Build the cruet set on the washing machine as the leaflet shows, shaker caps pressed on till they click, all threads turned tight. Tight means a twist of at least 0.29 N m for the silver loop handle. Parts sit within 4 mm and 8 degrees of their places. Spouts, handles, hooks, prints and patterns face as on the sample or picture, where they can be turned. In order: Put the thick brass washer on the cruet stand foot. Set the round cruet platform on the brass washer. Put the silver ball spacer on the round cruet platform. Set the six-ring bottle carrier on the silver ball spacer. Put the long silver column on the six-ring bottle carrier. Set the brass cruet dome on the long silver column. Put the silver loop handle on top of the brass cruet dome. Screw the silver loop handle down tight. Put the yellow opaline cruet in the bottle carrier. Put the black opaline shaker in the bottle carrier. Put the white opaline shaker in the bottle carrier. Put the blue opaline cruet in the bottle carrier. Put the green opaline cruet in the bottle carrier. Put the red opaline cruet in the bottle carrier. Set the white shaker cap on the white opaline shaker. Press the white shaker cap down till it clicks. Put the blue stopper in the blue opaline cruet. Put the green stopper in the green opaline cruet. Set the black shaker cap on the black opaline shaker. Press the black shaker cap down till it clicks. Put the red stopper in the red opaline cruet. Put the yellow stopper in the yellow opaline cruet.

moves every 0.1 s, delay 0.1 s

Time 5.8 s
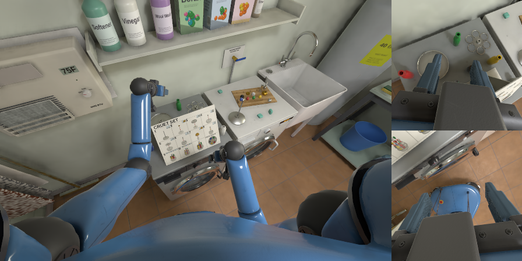C556 R529679327493597525599505510094e554652241 L451635407512570571599500483052e444634296

B497537489
B497534490
B498530491
B498526492
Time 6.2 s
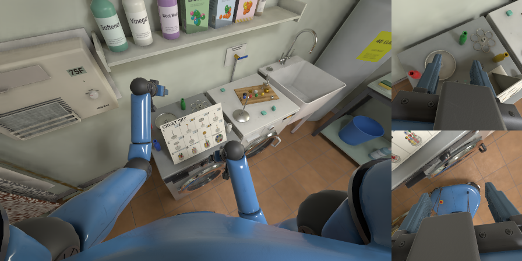C556 R529679327493597525599505510094e554652241 L451635407512570571599500483052e444634296

B498523493
B498519494
B499516495
B499512496
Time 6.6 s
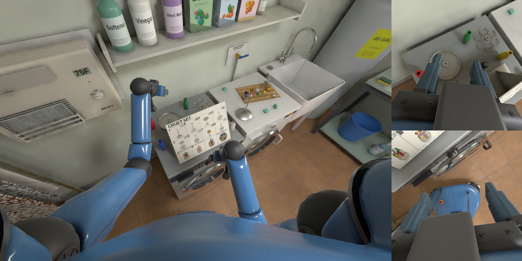C556 R529679327493597525599505510094e554652241 L451635407512570571599500483052e444634296

B499508498
hold
B501506497
B502517489
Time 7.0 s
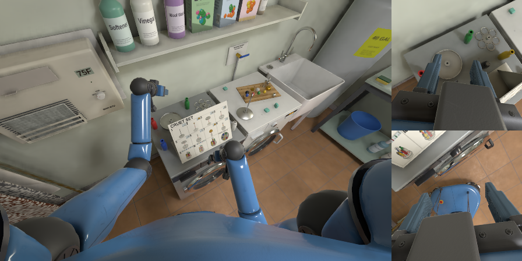C556 R529679327493597525599505510094e554652241 L451635407512570571599500483052e445634296

B502531481
B503540477
B503540477
B503532482
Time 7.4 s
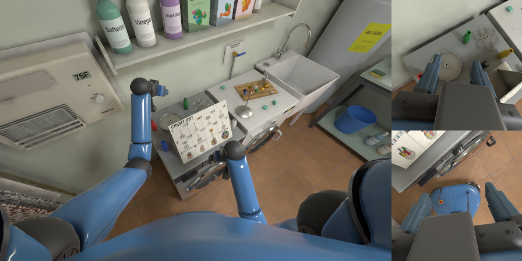C556 R528679327492597525599506510094e551652241 L450635407512570571599501483052e441633296

B501517490
hold
hold
hold
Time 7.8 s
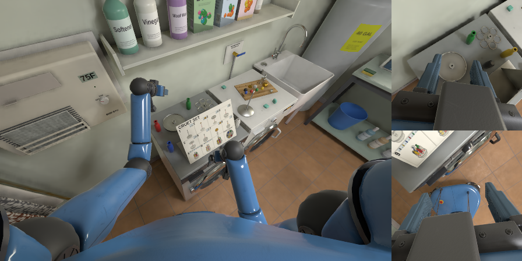C556 R531678327494597525599504510094e558652241 L452636407513570571599499483052e448634296

hold
hold
hold
hold
